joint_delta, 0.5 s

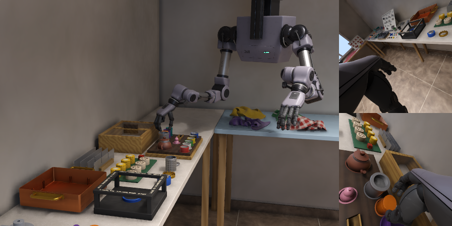R joints 6 1 93 -15 -65 26, 514 -314 92, 0 0 -100, 92 -40 0, 42, tips 15 18 124, 23 75 126, 5 75 125, -11 40 65, -27 38 60. L joints 25 25 92 25 -80 1, 592 425 246, 0 0 -100, -100 0 0, 96, tips 15 12 123, 26 -105 124, 5 -106 125, -16 -106 122, -40 -102 103. Torso joints 612. Base. Camera 2155 1108 628, -75 -63 -20, -65 76 0

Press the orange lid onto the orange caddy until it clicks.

R500500500500500500486t500506500i500491499m500492500r500500501l500501500 B500500500
